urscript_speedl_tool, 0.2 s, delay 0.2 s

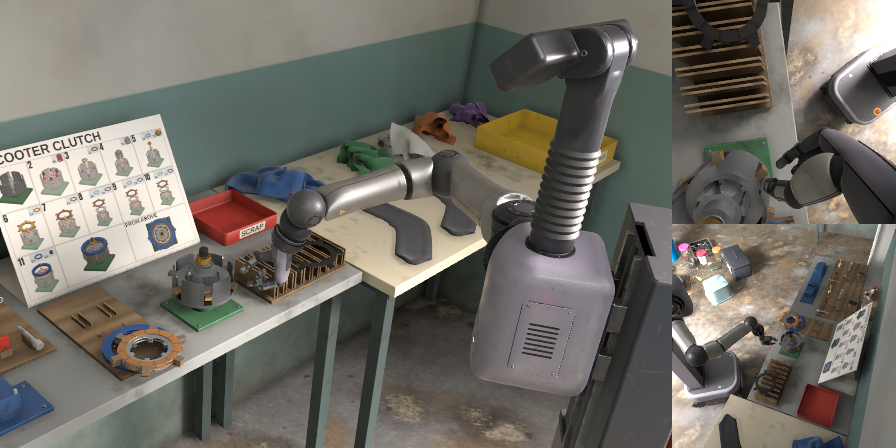R -90 820 1315, -85 50 18, 48 87 -10, 6, tips 12 27 104, 12 57 106, 5 36 62, -8 34 56. Base. Camera 919, 5 47 88, 100 -10 0

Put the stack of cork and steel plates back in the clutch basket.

speedl(in_tool([-0.020, 0.003, -0.002, 0.05, 0.02, 0.00]), a=5)
rq_move(240)
set_thumb([0.000, -0.013, 0.000])
set_index([-0.003, 0.011, 0.000])
set_middle([0.000, 0.000, 0.000])
set_ring([0.000, 0.000, 0.000])
set_base([0.000, 0.000, 0.00])
